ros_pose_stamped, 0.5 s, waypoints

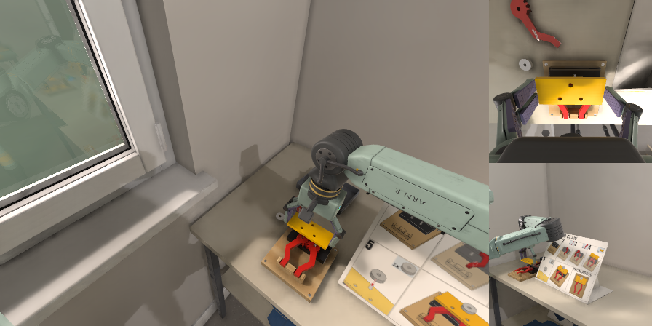R 604 47 80, 0 1 -100, -22 -97 -1, 107. Base. Camera 231 39 571, 68 36 -64, 47 -89 0
pose: {position: {x: 0.6040, y: 0.0466, z: 0.0805}, orientation: {x: -0.994, y: 0.112, z: 0.000, w: 0.006}}
gripper: {position: 0.1070}
base: {forward: 0.0000, left: 0.0000, turn_left: 0.000}

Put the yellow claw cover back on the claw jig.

pose: {position: {x: 0.6045, y: 0.0383, z: 0.0729}, orientation: {x: -0.993, y: 0.115, z: -0.002, w: 0.001}}
gripper: {position: 0.0977}
base: {forward: -0.0002, left: 0.0000, turn_left: 0.000}
